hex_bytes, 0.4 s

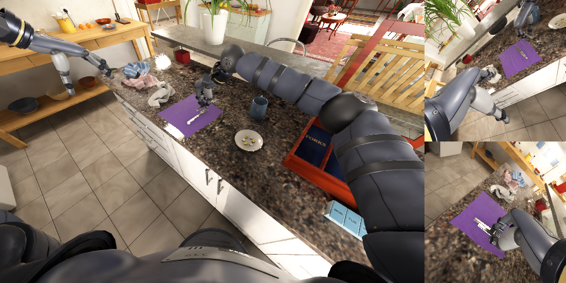R -33 369 490, 0 100 -1, -79 1 61, 6, tips 15 35 124, 21 56 126, 4 56 126, -12 50 121, -28 52 109. L -373 230 414, 0 100 0, -60 0 -80, 96, tips 15 12 123, 21 -106 124, 4 -106 125, -13 -107 122, -28 -104 102. Base. Head 6 52. Camera 483, 0 78 62, 100 0 0

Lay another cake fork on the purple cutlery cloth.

81FB3FACC800800800FFF800800800800800800800800800800800800800800800800800800800800800000800800800800800800800800800800800800800800800800800800800800
